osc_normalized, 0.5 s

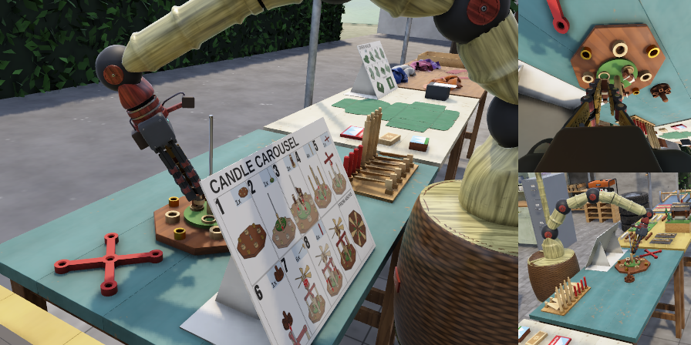R 648 19 116, -43 -20 -88, 42 -91 0, 13. Base. Camera 391 837 500, 13 -92 -38, -99 -16 5

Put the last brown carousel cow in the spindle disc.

[-0.092, -0.063, -0.137, -0.001, -0.005, -0.348, 1.00, 0.000, 0.000, 0.000]
